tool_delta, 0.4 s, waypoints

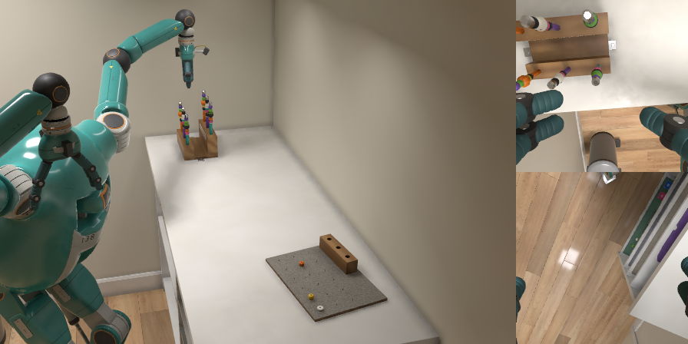R -421 606 1168, -1 100 0, 72 0 70, 126, tips 0 -75 146, 12 74 147, -12 74 147. L -260 661 2176, 1 100 0, 12 0 -99, 61, tips 0 39 139, 12 -38 139, -12 -39 140. Base. Camera 1772, 0 43 90, 100 0 0

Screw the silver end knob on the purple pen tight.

L515537477499500472500t500500499i500500500m500500500 B500500500
